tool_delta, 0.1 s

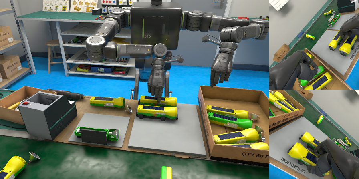R 121 509 807, 1 100 0, -15 0 -99, 30, tips 15 15 124, 15 78 125, 6 44 74, -10 40 64, -21 39 58. L 348 408 762, 0 100 0, 51 0 86, 0, tips 13 -40 123, 19 -50 125, 6 -44 68, -10 -41 60, -21 -40 54. Camera 1322, 0 50 87, 100 -1 0

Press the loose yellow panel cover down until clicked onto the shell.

R500501486500500500501t500500500i500500500m500500500r500500501l500500501 L500500500500500500501t501498499i500502500m500500499r500500499l500500500
